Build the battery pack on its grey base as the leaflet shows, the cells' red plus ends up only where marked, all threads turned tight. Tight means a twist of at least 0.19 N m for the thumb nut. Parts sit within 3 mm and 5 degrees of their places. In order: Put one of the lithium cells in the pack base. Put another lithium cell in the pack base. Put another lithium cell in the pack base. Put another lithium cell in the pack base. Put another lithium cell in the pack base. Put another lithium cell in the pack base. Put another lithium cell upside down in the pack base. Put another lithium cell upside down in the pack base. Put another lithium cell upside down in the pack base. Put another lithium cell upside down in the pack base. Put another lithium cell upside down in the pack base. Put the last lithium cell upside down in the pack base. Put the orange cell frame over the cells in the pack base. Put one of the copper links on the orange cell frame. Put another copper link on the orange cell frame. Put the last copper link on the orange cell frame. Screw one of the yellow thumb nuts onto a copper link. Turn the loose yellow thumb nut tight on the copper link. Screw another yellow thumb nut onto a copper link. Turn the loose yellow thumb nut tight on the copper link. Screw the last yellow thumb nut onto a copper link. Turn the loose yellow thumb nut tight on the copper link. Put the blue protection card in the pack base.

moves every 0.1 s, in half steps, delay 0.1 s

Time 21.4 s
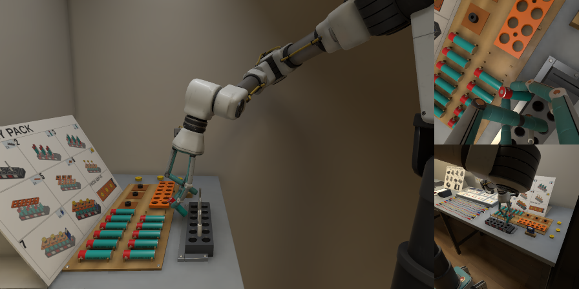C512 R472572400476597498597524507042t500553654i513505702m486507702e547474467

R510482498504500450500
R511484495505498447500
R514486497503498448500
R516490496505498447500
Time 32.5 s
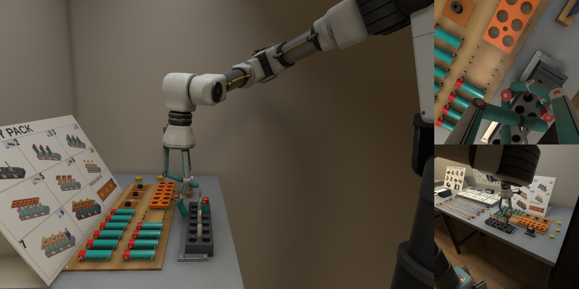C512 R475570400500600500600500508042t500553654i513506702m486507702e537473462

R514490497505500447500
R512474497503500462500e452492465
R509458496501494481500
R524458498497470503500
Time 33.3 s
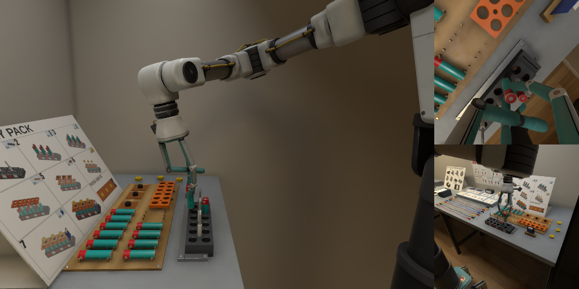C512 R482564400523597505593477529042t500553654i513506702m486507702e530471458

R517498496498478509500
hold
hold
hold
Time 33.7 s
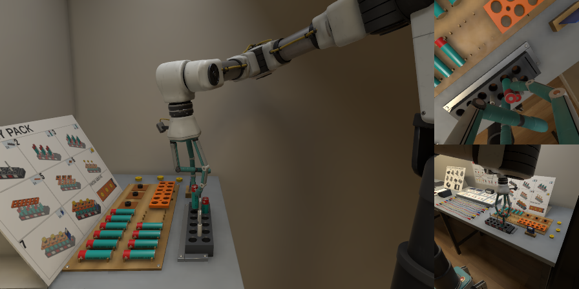C512 R485564400515599507588484545042t500553654i513506702m486507702e534471461

hold
R501502498499498504500
R501508498498498507500
R502510500
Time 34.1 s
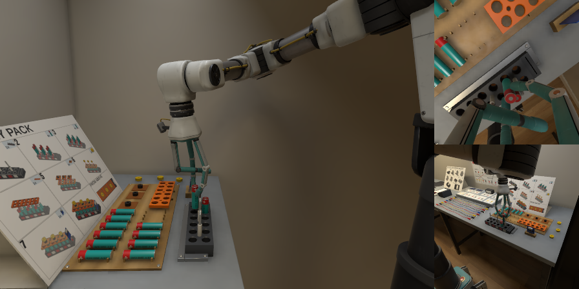C512 R485564400514599507588485546042t500553654i513506702m486507702e535471461

R502510500
R501512498
R501514498
R503520497
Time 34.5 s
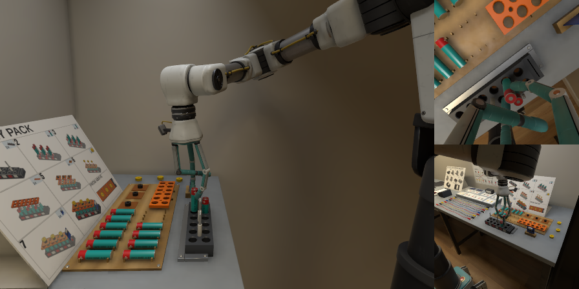C512 R485566400512599506588487546042t500553654i513506702m486507702e536471462

R504524499
R502528500
R501528498
R501520498
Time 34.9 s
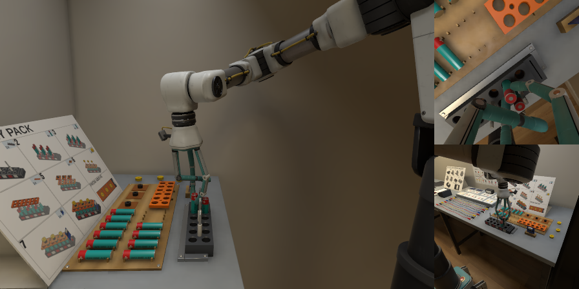C512 R485570400512599506588487546042t500553654i513506702m486507702e536473461

hold
hold
hold
hold
Ri506503500m496502500
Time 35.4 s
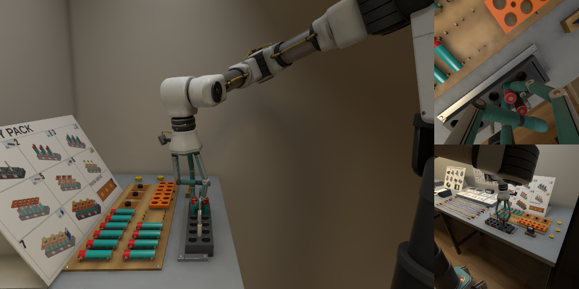C512 R485573400512599506588487546042t500553654i513506702m486507702e535474461

Ri505503499m495503500
Rm494504500
Ri502502499m498501499
Ri500501499m501500498
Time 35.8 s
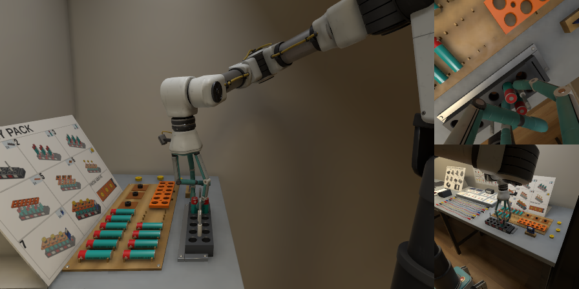C512 R485573400512599506588487546050t500553654i518509701m480510702e535474461

Rm502500498
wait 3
R503474497
R499450496500502500500
R485426489501506498500
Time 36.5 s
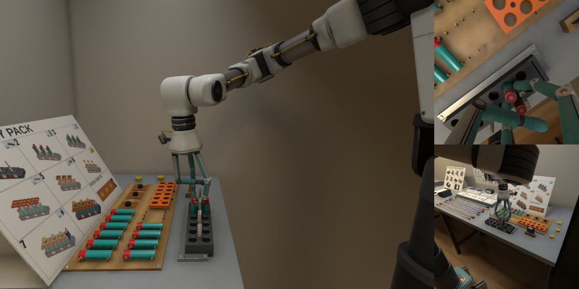C512 R485571400512599506588487546049t500553654i518509700m482510700e535474461

R462420479502512491500
R427444464504522483500
R397476451506530474500e392510407
R376504442506536468500e374518375
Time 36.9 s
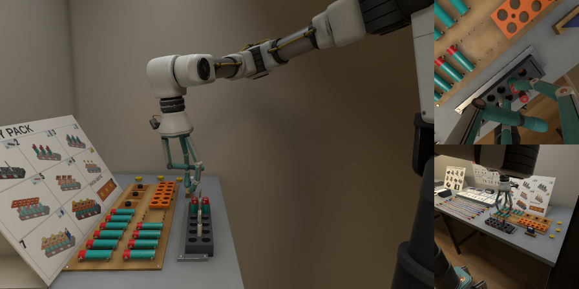C512 R480561398515599506590484541049t500553654i518509700m482510700e531471459

R371520437508540467500
R385542444510540467500
R406564453513536470500
R437574468511528477500
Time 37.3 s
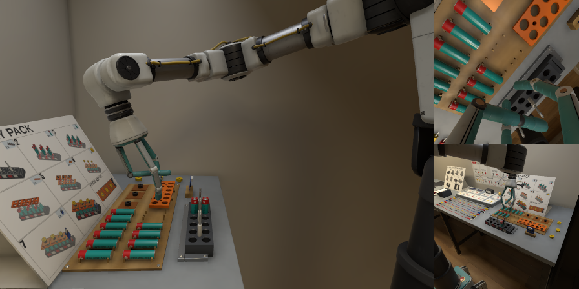C512 R460565388537593504591463519049t500553654i518509700m482510700e511475437

R465570482509518485500
R486550493
R498530499504504499500
hold
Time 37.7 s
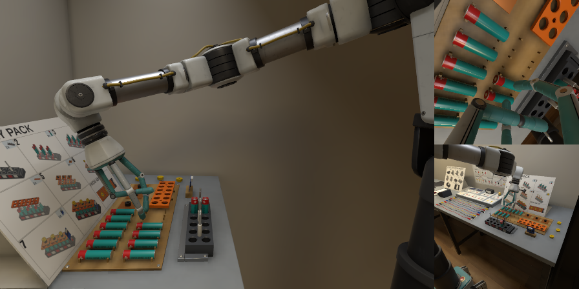C512 R454574385546589504588454509049t500553654i518509700m482510700e502481417

hold
hold
hold
R504512499
R504526501
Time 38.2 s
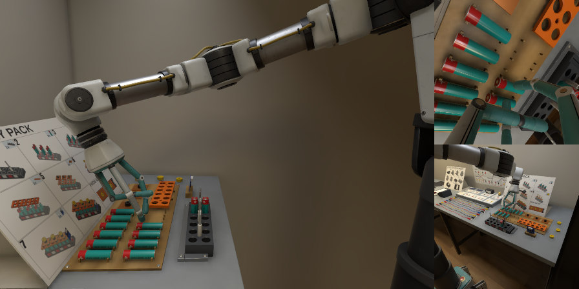C512 R454576385545589504589454508049t500553654i518509700m482510700e502482416

R504540501498502500500
R504542501
R504530499
R502516500500500502500
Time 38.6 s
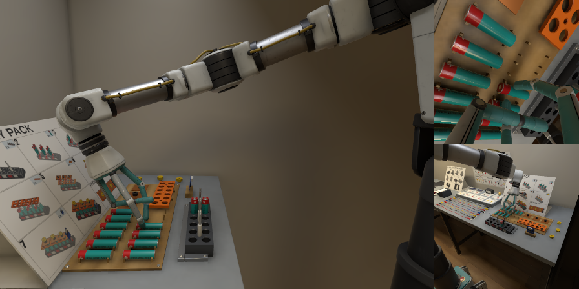C512 R454582386546589503589454507049t500553654i518509700m482510700e502485414

hold
Rm500500499
hold
hold
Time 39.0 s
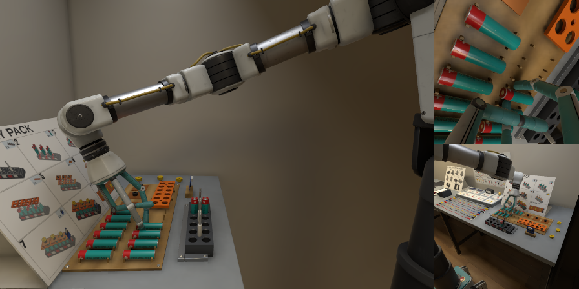C512 R454584386545589503589455507049t500553654i518509700m483510700e503486413

hold
Ri498500499m502499500
Ri495498500m504498501
Ri495498501
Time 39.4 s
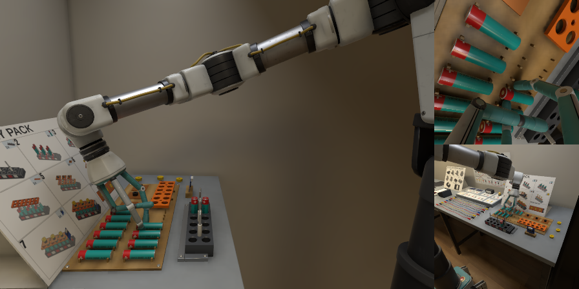C512 R454584386545589503589455507048t500553654i517509700m483510699e503486413

Ri496498501m504498501
Ri495497500m504498501
Ri494497500m504498501
Rm506498500
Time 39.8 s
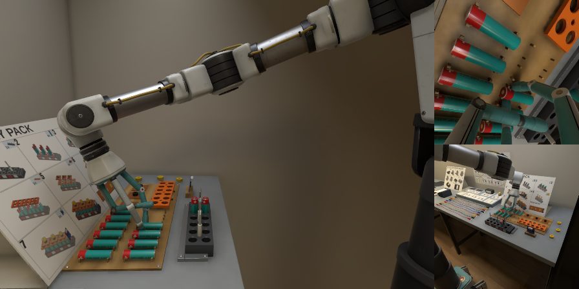C512 R454584386545589503589455507044t500553654i514508701m485508701e503486413

Rm507498499
Ri494498499
hold
hold
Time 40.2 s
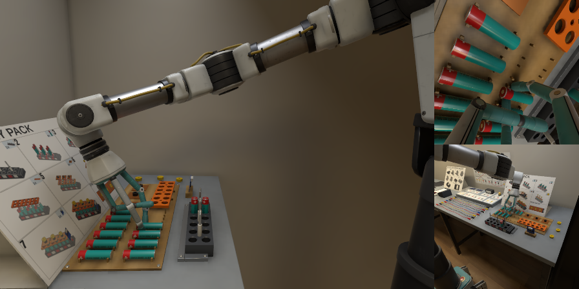C512 R454584386545589503589455507043t500553654i513507702m486507702e503486413

R504476499
R506454499500500502500
R516438498499500515500e517466576
R530436497498500527500
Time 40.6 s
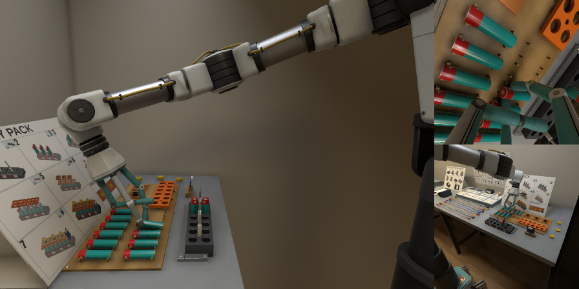C512 R454580386544589504589455507043t500553654i513506702m486507702e503485415

R545442497496500540500
R559454496495500553500
R568466493493500562500
R578480491493500570500
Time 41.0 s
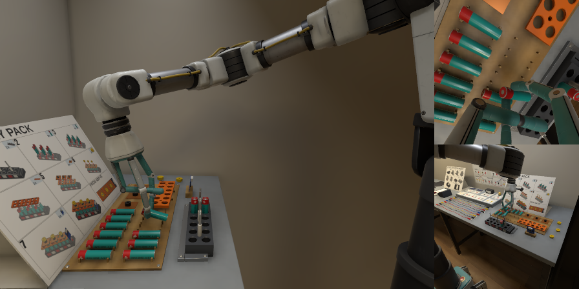C512 R458573386523597503597477508043t500553654i513506702m486507702e511479435

R583492488492500574500
R579500485490500568500
R566502484492500558500
R544498485493498539500
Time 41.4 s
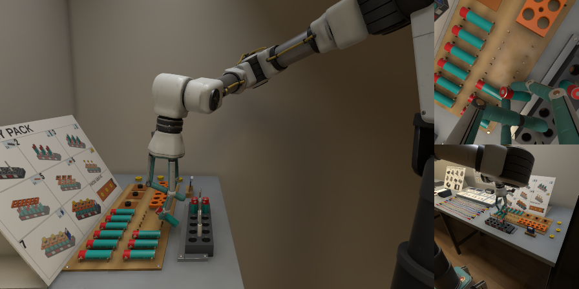C512 R468572385485599500599515508043t500553654i513506702m486507702e529479455

hold
hold
hold
hold
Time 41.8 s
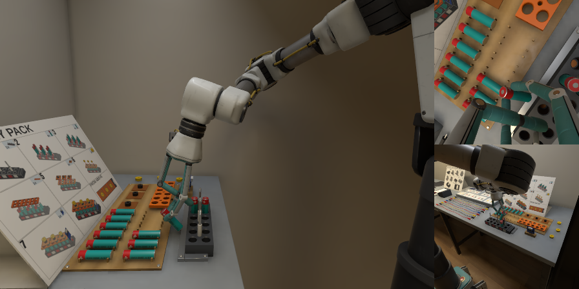C512 R471572383472596498596528508043t500553654i513506702m486507702e537480460

hold
R510496500
R519494501501500496500
R521490503501500481500
R517484502504500466500
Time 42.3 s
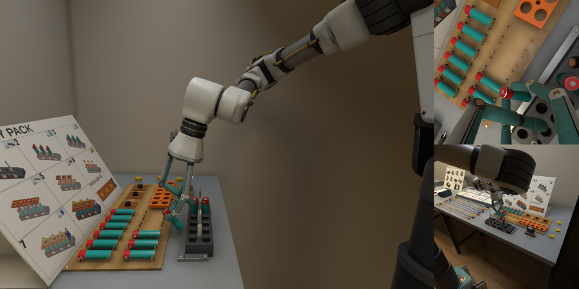C512 R472572384473596498596527508043t500553654i513506702m486507702e538480460

R511482501505502453500
R510482498505500445500
R512484497504500443500
R514486497504500443500
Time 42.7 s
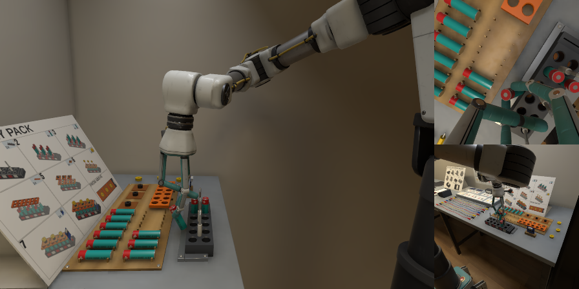C512 R475570384497600500600503508043t500553654i513506702m486507702e532477457

R514490497504500443500
R514490497505500445500
R509476496504500460500e455490460
R507458496
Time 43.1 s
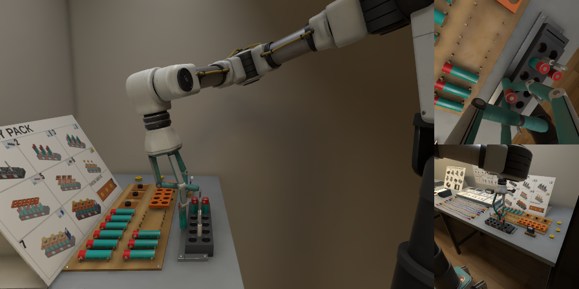C512 R479569385524597502597476507043t500553654i513506702m486507702e522477449

R522440499501508498500
R546436501501516512500
R576454508502530526500
R596478511502536533500
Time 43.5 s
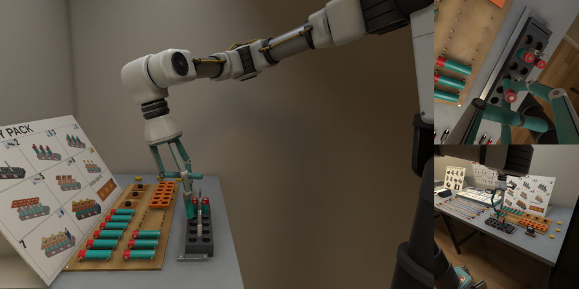C512 R483561384529596501596471503043t500553654i513506702m486507702e521473449

R583506510500530527500
R555522505
R522524499
R507518496498504500500
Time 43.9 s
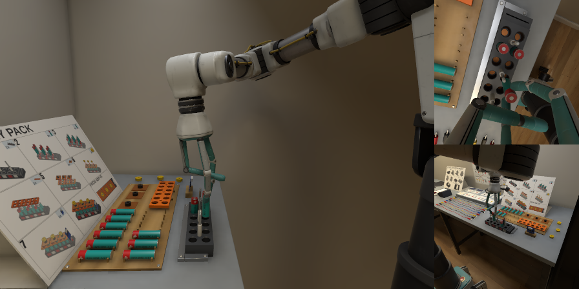C512 R494562386516599499598484488043t500553654i513506702m486507702e533472460

hold
hold
hold
hold
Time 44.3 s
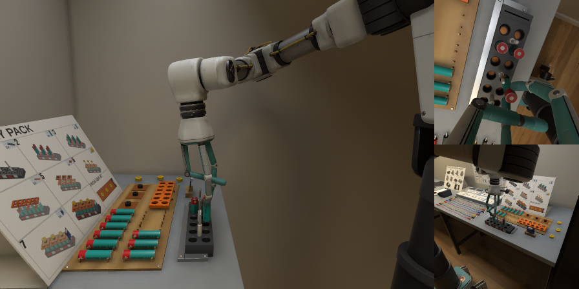C512 R494564386516599498598484487043t500553654i513506702m486507702e534473460

hold
R500502498502500501500
R500506498504500501500
R499510496
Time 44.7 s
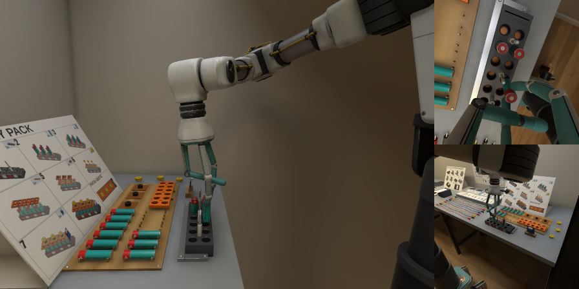C512 R494564386516599498598484487043t500553654i513506702m486507702e534473460

R500512498
R501512498
R501514498
R503520497
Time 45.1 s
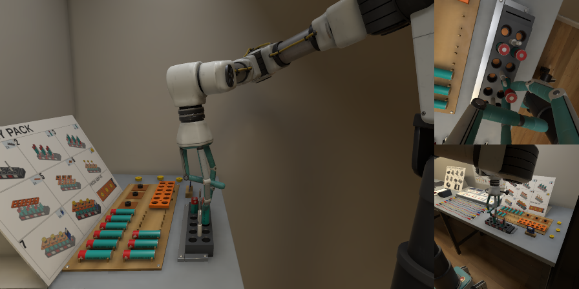C512 R493566386516599499598484487043t500553654i513506702m486507702e533474459

R503524497
R504528499
R502528500
R502520500
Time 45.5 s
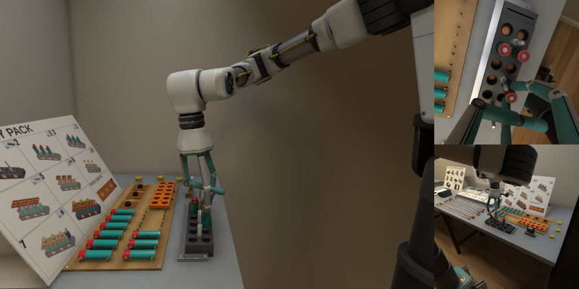C512 R494569386516599499598484487043t500553654i513506702m486507702e533475459

hold
R501502498
hold
hold
hold
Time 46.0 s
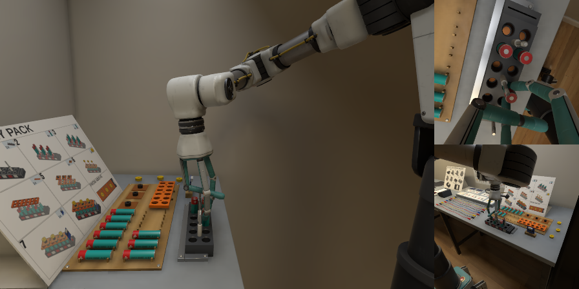C512 R493572386516599499598484487043t500553654i513506702m486507702e533477458

Ri503502500m497502500
Ri504503500m496503500
Ri506503500m494503500
Ri502501499m498501499
Rm501500498
